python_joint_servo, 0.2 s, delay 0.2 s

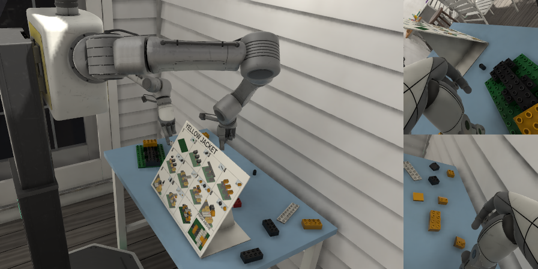R joints 86 53 -112 103 -133 20 -124, 565 -131 904, 0 0 -100, 71 71 0, 26, tips 15 21 122, 17 80 124, 7 47 80, -11 43 71. L joints 36 56 -67 120 76 -48 -51, 453 143 834, 13 -4 -99, 30 95 0, 40, tips 12 -12 134, 16 -90 136, 6 -47 77, -11 -43 69. Torso joints 822. Base. Camera -170 -1097 1572, 49 74 -46, 85 -52 6
right.servo_j([1.495, 0.919, -1.961, 1.794, -2.313, 0.351, -2.171])
right.gripper.move(0.026)
right.move_thumb(0.015, 0.021, 0.122)
right.move_index(0.017, 0.080, 0.124)
right.move_middle(0.007, 0.047, 0.080)
right.move_ring(-0.011, 0.043, 0.071)
left.servo_j([0.625, 0.971, -1.165, 2.088, 1.323, -0.838, -0.883])
left.gripper.move(0.040)
left.move_thumb(0.012, -0.012, 0.134)
left.move_index(0.016, -0.090, 0.136)
left.move_middle(0.006, -0.047, 0.077)
left.move_ring(-0.011, -0.043, 0.069)
torso.move(0.822)
base.move(0.000, 0.000, 0.000)

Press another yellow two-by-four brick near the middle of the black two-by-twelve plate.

right.servo_j([1.494, 0.920, -1.960, 1.795, -2.314, 0.351, -2.170])
right.gripper.move(0.025)
right.move_thumb(0.015, 0.022, 0.122)
right.move_index(0.017, 0.079, 0.124)
left.servo_j([0.617, 0.768, -1.163, 1.977, 1.012, -0.764, -0.789])
left.gripper.move(0.057)
left.move_thumb(0.010, -0.001, 0.134)
left.move_index(0.016, -0.102, 0.136)
left.move_middle(0.007, -0.047, 0.080)
left.move_ring(-0.011, -0.044, 0.071)
